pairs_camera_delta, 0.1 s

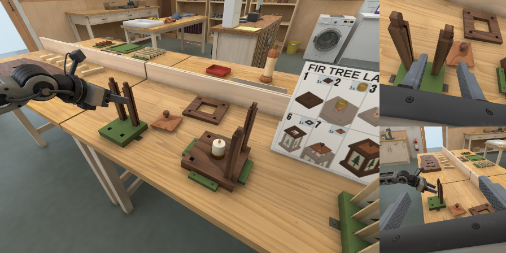R 111 -152 159, -70 -36 61, 68 -60 42, 110. L -229 -92 535, 43 0 90, 85 33 -41, 48. Base. Camera 437, 0 -77 -64

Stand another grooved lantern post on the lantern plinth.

R: position x=+0 y=+0 z=+0 | L: position x=-1 y=-1 z=+4 rotation rx=+0.0 ry=-0.2 rz=+0.0 | base forward=+0 left=+0 turn_left=+0.0
